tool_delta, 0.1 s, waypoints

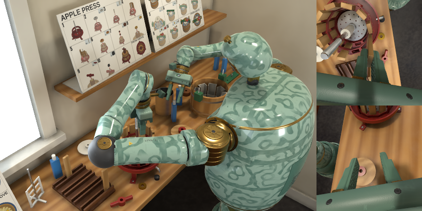R 72 873 1237, -27 75 -60, -91 -1 40, 41. L -57 814 953, 0 100 0, 36 1 -93, 9. Base. Camera 1057, 0 59 81, 100 -1 0

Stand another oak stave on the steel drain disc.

R500500500501501501500 L499500508500500500491 B500500500
